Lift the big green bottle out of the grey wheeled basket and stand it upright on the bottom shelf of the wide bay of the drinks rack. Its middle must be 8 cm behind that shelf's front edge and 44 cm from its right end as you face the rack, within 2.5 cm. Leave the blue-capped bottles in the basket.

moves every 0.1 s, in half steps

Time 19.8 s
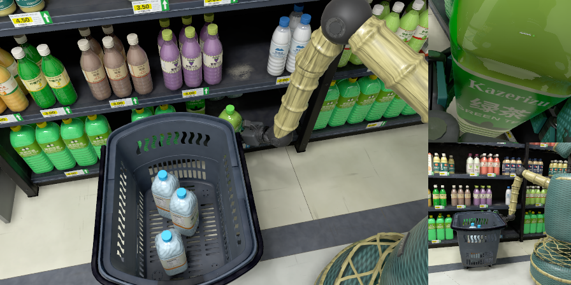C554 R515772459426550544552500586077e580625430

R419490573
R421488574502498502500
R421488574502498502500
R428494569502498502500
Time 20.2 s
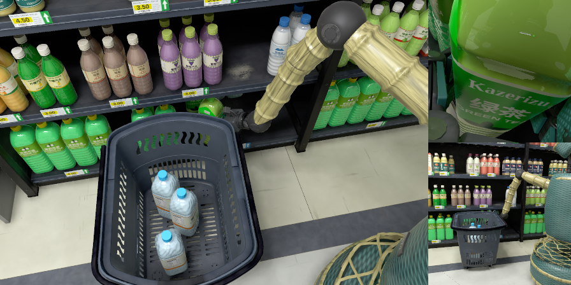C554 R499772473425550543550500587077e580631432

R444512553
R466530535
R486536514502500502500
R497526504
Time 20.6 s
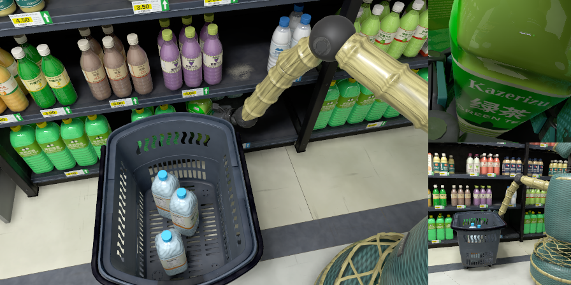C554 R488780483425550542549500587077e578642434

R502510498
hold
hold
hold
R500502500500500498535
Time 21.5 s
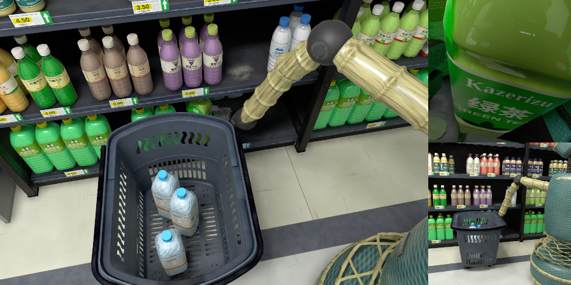C554 R488782483425550543549500587112e577644434

hold
R516498490
R545494475
R571490461
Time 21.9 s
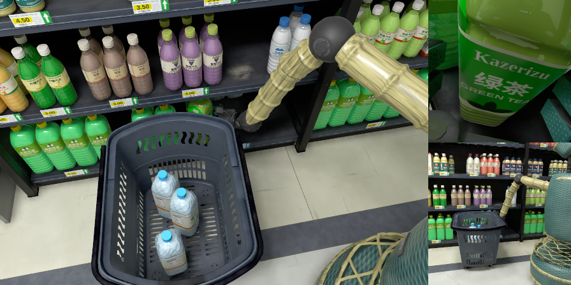C554 R494781480425550543549500587112e578642434

R587490452e530460517
R596490447e532462517
R596490445e526464513
R592490447e523470510
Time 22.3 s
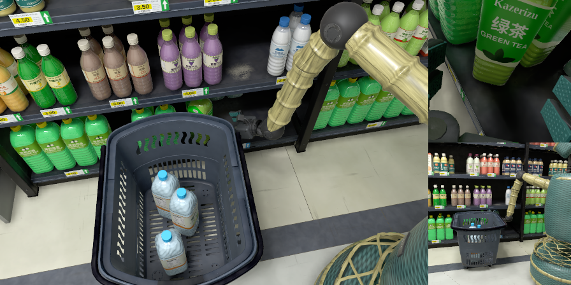C554 R514779468425550543549500587112e583634437

R585490452e521476510
R563494466e515484507
R527496486e506496503
Re504496503
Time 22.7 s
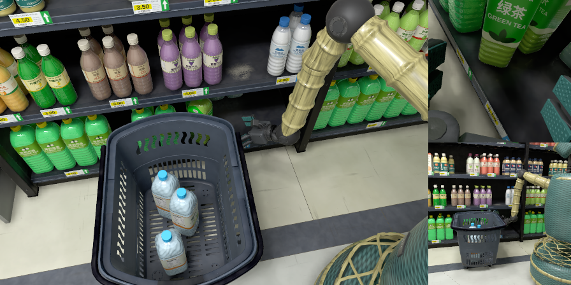C554 R525778463425550543549500587112e586630438

R500500500
hold
hold
hold
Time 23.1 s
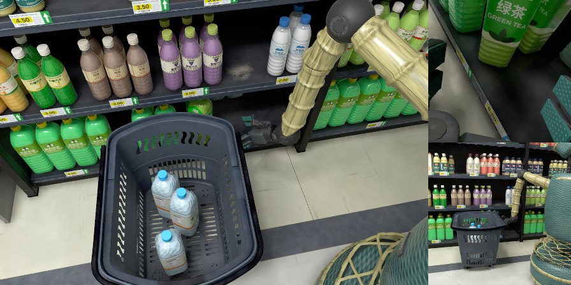C554 R525778463425550543549500587112e587630438

hold
hold
hold
hold
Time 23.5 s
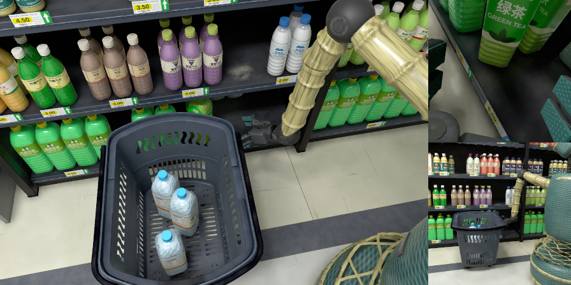C554 R525778463425550543549500587112e587630438

done
